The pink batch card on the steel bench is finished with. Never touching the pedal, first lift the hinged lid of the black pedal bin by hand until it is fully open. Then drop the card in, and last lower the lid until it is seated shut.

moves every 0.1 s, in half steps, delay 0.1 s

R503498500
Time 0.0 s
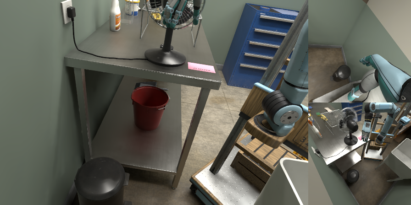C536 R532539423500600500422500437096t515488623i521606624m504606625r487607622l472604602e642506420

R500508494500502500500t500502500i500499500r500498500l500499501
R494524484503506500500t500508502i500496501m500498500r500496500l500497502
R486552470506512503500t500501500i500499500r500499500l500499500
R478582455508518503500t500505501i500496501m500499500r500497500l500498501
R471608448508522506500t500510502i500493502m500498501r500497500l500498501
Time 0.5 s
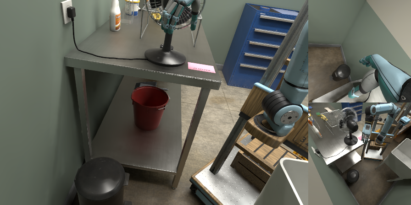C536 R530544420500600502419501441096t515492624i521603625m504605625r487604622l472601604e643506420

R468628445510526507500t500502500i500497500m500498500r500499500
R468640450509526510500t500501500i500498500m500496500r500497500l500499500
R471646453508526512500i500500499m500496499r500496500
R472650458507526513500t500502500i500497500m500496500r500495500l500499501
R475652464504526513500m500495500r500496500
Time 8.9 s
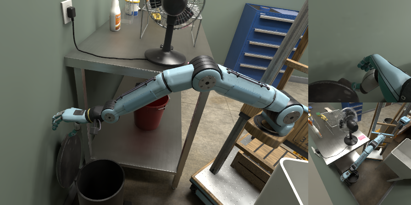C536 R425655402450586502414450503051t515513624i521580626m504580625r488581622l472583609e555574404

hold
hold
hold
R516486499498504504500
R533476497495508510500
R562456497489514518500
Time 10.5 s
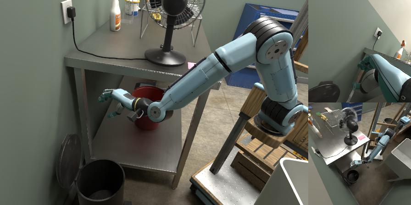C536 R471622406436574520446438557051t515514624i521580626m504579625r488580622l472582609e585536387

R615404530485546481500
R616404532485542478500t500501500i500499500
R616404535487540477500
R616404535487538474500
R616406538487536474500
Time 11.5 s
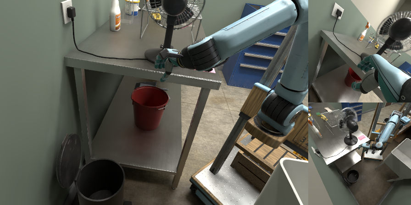C536 R521584422478593529473466590049t515514624i521579626m504579625r488580622l472582609e626510405

R622428562484528471500
R623434566483528472500
R624438570481526474500i500499500
R626446575481524477500
R625454578478520479500
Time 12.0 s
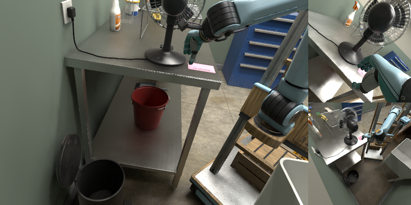C536 R548571435502598519487481597048t515515624i521579626m504579625r488579622l472581609e644506416

R621470584471516486500
R612488590466508493500
R580512581464500503500
R547530566467492511500
R516536545475490515500
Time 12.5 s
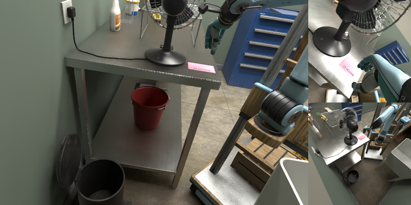C536 R571568452508600497493504600048t515515624i521578626m504579625r488579622l472581609e665506427

R504530531482490513500
R499518517490494509500
hold
hold
hold
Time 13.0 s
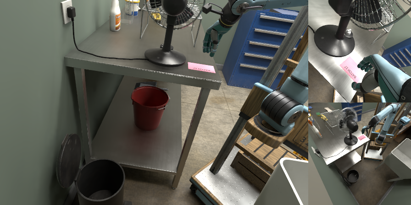C536 R571573456502599486487514598048t515515624i521578626m504579625r488579622l472581609e672507431

hold
hold
hold
R503500500
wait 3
R503516506
R504536510
R505562517
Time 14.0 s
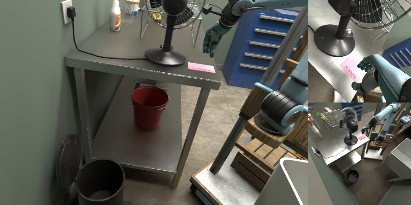C536 R571575457502599486487514598048t515515624i521578626m504579625r488579622l472581609e672507431

R506574519
R506576519
R506568516
R504550510
R503532503
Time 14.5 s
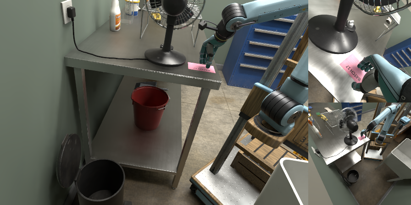C536 R572590460502599486487514598048t515515624i521578626m504579625r488579622l472581609e669507430

R500514492
R500506479
R497502462
R495500447
R493500433
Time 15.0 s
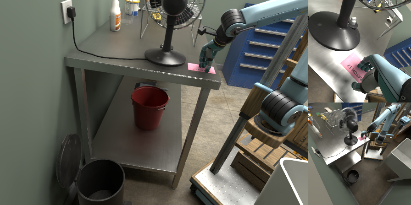C536 R572592457501599487487513598048t515515624i521579626m504579625r488579622l472581609e668507429

R492500426
R493500428
R494500437
R496500457
hold
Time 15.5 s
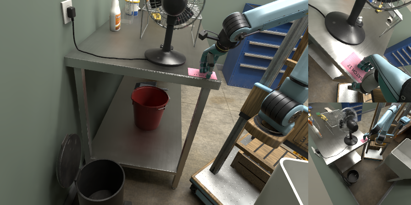C536 R570592443501599487487513598048t515515624i521579626m504579625r488579622l472581609e666506428

hold
hold
Ri500499500
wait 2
R501504483508500500500
R499508469518500502500
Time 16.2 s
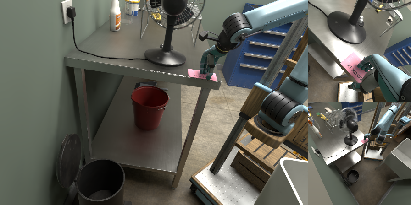C536 R570592441501599487487513598048t515515624i521578625m504579625r488579622l472581609e665506428

R499512455532500503500i501499499
R499516452541500506500
R499518455546500506500
R499516463548498508500t500502500i500499500m500498500r500498500l500498500
R498512477546500506500i499500501m500500501r500497500l500497500
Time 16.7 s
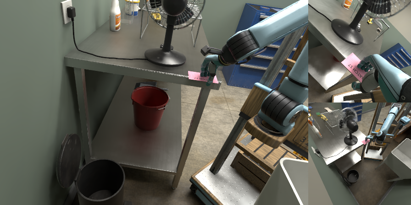C536 R569595434498599513487487598048t515515624i522577625m504580625r488579622l472581609e660505424

R499508490546500506500t500506499i499498500m500498500r500495500l500495500
R500504500545500508500t500510499i499495500m500497500r500496500
R500502503545500508500r500496500l500497500
R500502506544500506500t501510499i500495500m500496500r500497500l500497500
R500504506545500505500t500498501i500500501m500498500r500497500l500497500
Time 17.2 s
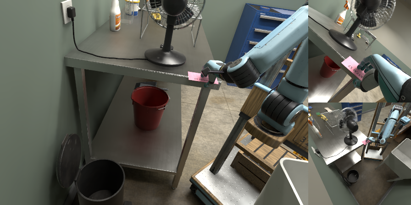C536 R568596434494589545489454588034t515525624i521572625m504577625r488573622l472575609e649505417

R500506506546500506500t499499501i500498501m500495500r500495500l500495500
R500506506546500506500t499500501i500496500m500494500r500495500l500495500
R500504506545500508500t500503500i500494500m500491500r500495500l500495500
R500504506545500508500t500504500i500494500m500495500r500495500l500495500
R501504504545500508500t500504500i500495500m500495500
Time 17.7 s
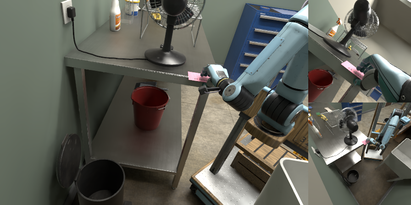C536 R568597436491569572491427568025t515527624i521567626m504568625r488566622l472568609e634507407

R500506503544500506500t500501500i500498500m500499500r500497500l500496500
R500500500531498504500t500506499i500497499m500498500r500496500l500496500
R500496497t500502500i500497500m500498500
R500492497t500504500i500495500m500495500r500495500l501495500
Rt500503500m500495500r500495500l501495500
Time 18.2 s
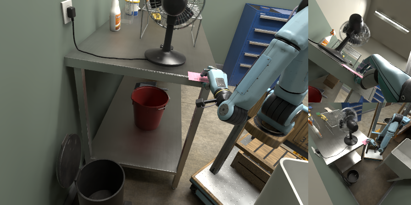C536 R567596436488550586493413549015t515532624i521561625m504564625r488560622l472562609e621512397

R500492500t500504500i500495500m500495500r500495500l500495500
R501488499t500504500i500495500m500495500r500495500l500495500
R501476499t500503500i500495500m500495500r500495500l500495500
R501464499t500504500i500494500m500495500
R502454496t500504500m500495500
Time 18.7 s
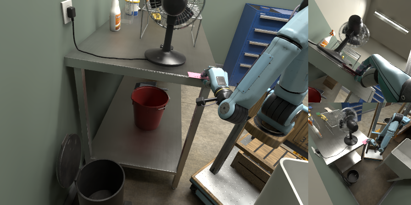C536 R567593436488550586493413549002t515537624i521554626m504555625r488552622l472554609e624511399

R502448490t500501500i500497499m500499500r500498500l500499500
R501446486t500505498i500496498m500500499r500497500l500497500
R499446482t501510496i500494497m500499498
R499454484t501513495i500493497
R499468487r500497498
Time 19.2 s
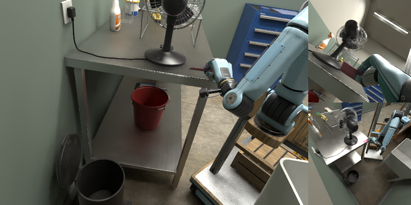C536 R567583433488550586493413550000t516539624i521553626m504553624r488550623l472550609e631509403

R502482493i499492497m500498500
R502492496i499491497
hold
hold
hold
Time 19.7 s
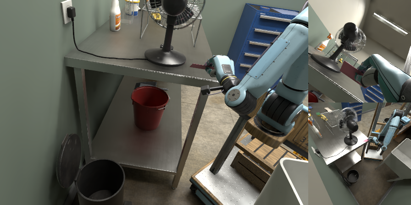C536 R567580432488550586493413549000t516539624i522553626m504552624r487549621l472550609e633508404

R500488492497494497500
R498478477495488494500
R488468454491474490500
R475468434488464487500
R447488418486458485500
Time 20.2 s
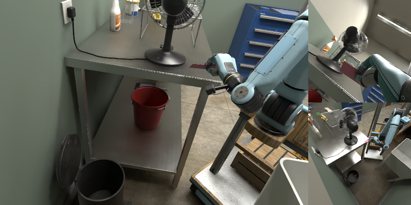C536 R565577427483553583485416551000t516539624i522553626m504552624r487549621l472550609e637507407

R422518412488460487500
R403554418492464488500
R398580430493468490500
R398598447495472491500
R398608460493474493500
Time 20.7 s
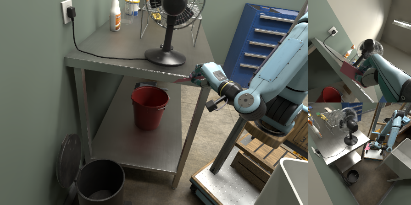C536 R547585410467561572464422550000t516539624i522553626m504552624r487549621l472550609e633508402

R401614472493476493500
R403620477492476494500
R405622482493478495500e392558453
R407626485493478495500
R408626489493480495500
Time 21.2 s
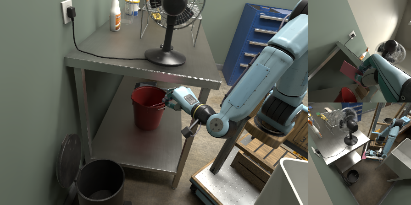C536 R525610403459566563452426546000t516539624i522553626m504552624r487549621l472550609e612518389

R411628492493480495500
R411628495493480495500
R411630495493480495500t500511496m500498498r501499500
R412630496493478495500
R415632496493478495500
